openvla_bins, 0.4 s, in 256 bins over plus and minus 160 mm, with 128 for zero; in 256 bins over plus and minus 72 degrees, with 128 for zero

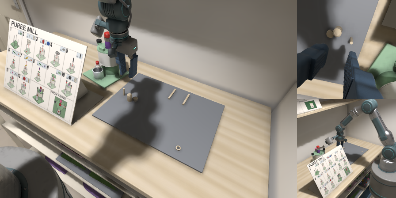R -97 -112 705, 1 66 75, -85 -40 36, 30. Base. Camera 546, 6 -73 -68

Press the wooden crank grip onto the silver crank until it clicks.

133 173 152 129 130 129 85 128 128 128
